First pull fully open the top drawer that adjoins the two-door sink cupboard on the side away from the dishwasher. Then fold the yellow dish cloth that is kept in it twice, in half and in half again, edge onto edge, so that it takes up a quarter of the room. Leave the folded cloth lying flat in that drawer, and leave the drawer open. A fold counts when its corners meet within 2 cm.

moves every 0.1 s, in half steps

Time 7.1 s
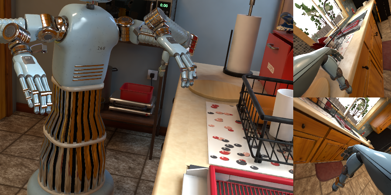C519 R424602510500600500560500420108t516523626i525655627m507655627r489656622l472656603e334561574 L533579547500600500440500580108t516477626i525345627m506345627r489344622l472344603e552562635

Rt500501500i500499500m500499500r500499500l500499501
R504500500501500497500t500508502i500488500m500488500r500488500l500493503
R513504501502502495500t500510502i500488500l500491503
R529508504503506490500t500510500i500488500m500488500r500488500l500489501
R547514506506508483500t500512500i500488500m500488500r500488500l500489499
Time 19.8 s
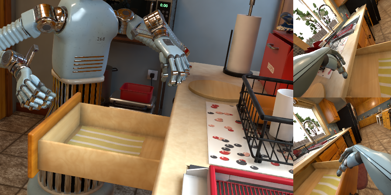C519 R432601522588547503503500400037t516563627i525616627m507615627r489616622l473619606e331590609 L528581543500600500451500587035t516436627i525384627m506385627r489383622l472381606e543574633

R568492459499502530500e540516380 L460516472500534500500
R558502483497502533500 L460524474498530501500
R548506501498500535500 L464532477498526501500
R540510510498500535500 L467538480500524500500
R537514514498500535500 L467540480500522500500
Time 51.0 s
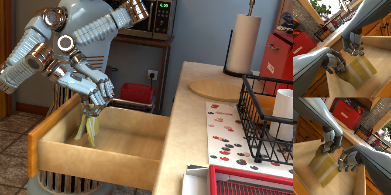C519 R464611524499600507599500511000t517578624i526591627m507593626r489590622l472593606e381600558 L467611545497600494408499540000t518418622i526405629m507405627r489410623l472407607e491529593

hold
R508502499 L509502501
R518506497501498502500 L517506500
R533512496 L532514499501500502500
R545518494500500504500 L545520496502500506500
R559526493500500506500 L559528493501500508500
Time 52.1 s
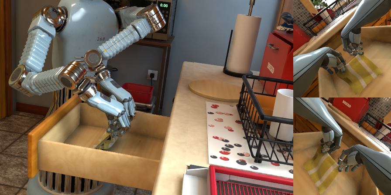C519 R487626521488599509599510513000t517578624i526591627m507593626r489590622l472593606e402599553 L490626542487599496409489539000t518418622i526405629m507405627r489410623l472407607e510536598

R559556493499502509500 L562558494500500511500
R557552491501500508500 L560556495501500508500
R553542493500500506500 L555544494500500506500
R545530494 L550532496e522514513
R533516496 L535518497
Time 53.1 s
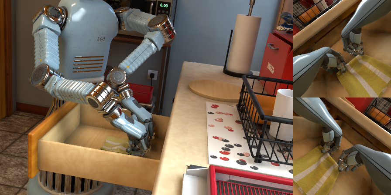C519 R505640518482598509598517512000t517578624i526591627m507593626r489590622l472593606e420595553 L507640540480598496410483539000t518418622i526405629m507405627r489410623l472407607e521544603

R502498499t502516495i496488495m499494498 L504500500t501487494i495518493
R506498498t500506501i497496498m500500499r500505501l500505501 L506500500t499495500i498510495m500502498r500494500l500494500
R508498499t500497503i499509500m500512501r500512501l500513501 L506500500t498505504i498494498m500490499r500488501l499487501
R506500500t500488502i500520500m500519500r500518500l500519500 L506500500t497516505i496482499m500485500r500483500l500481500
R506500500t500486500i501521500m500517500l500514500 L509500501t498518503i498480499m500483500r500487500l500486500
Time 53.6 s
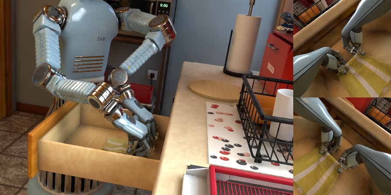C519 R506640518482598509598517512019t516571627i526605627m507607627r489605623l472609607e422594553 L509641540480598497410483539016t517427627i526395628m507394627r489395623l471391607e521545603

R509500501t500490500i499514500r500512499l501511499 L508498499i498485500r500488499l501489499
R511500500 L510498498t500505500i499495500
R513500500 L512500498t500501499
R516500498t500500498 L516502498t500504499
R519500499t500501498 L521500499t500500499
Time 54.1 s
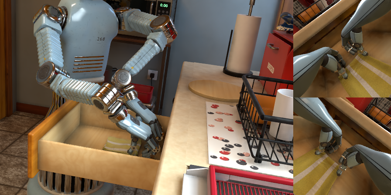C519 R509641517482598510598517512033t516564627i525614627m507613627r489614622l473616606e425593553 L512641539480598496410483539034t516437629i525386628m507386627r489386622l472384607e523545604

R521498499 L521498499t501498498
R518494497 L518494497
R510480498t500499500 L510478498
R499460498 L501458502
R481438494 L490438514e508450510
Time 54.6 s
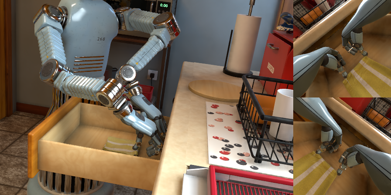C519 R512634517482598509598517512032t516566626i525614627m507613627r489614622l473616606e428590552 L516635539480598496410483539032t517435627i525386628m507386627r489386622l472384607e525542606

R467424491 L483426530e510438515
R449424483 L476422550e513434523
R436426477 L470426563e515436529
R428428474 L468428568e514436531
R428428474 L468428568e508438533
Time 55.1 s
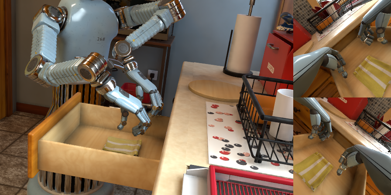C519 R499616512482598509598517512032t516566627i525614627m507613627r489614622l473616606e417586546 L509616552480598496410483539032t517435627i525386628m507386627r489386622l472384607e529524613

R428428474 L470428567
R431428475 L470430567
R440436476 L471438560
R450446480 L476448550
R465464486 L484464536
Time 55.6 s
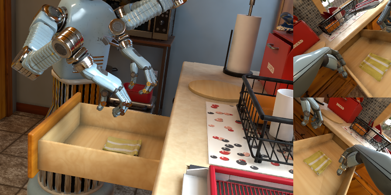C519 R480598505482598509598516512032t516566627i525614627m507613627r489614622l473616606e408579541 L501598569480598496410483539032t517435627i525386628m507386627r489386622l472384607e530511621

R478478493 L490478523
R489490498 L495490510
R497496499 L499496503
hold
hold
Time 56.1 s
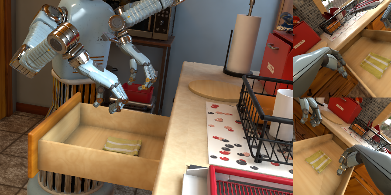C519 R478596504482598509598517512032t516566627i525614627m507613627r489614622l473616606e406577540 L501596571480598496410483539032t517435627i525386628m507386627r489386622l472384607e530509623

hold
hold
hold
hold
hold
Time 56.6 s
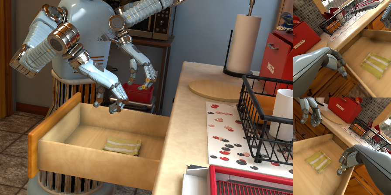C519 R478596504482598509598517512032t516566627i525614627m507613627r489614622l473616606e406577540 L501596571480598496410483539032t517435627i525386628m507386627r489386622l472384607e530509623

hold
hold
hold
hold
hold
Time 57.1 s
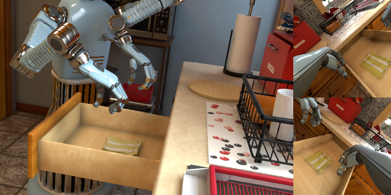C519 R478596504482598509598517512032t516566627i525614627m507613627r489614622l473616606e406577540 L501596571480598496410483539032t517435627i525386628m507386627r489386622l472384607e530509623

done
